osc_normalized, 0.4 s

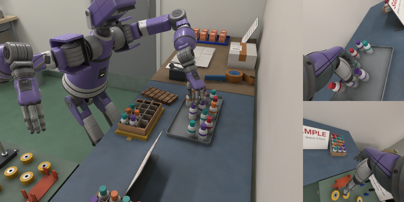R 330 -540 274, 0 0 -100, 86 -50 0, 96, tips 15 -12 123, 21 106 124, 4 106 125, -13 107 122. L 586 85 113, 0 0 -100, -91 42 0, 32, tips 15 -23 124, 24 -70 126, 6 -70 125, -10 -40 66. Base. Camera 1017 -839 741, -51 68 -53, 81 59 -2

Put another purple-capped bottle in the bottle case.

[0.000, 0.000, 0.000, 0.000, 0.000, 0.000, -1.00, 0.000, 0.000, 0.000, 0.000, 0.000, 0.000, 0.000, 0.000, 0.000, 0.000, 0.000, 0.000, 0.001, -0.001, -0.120, 0.000, 0.000, 0.000, 0.64, -0.002, -0.026, 0.000, 0.000, 0.049, 0.000, -0.002, 0.033, 0.000, 0.000, 0.000, 0.000, 0.000, 0.000, 0.000]
